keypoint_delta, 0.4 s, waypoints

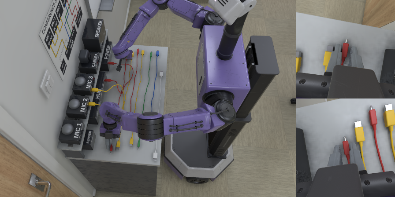R -147 1253 1023, 4 87 50, 100 0 -9, 20. L -197 1253 461, -5 86 -50, -100 0 10, 20. Base. Camera 1271, -1 86 51, 100 1 0

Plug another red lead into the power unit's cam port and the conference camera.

R499502501521499498482499502 L500501498519500501480501505 B500500500
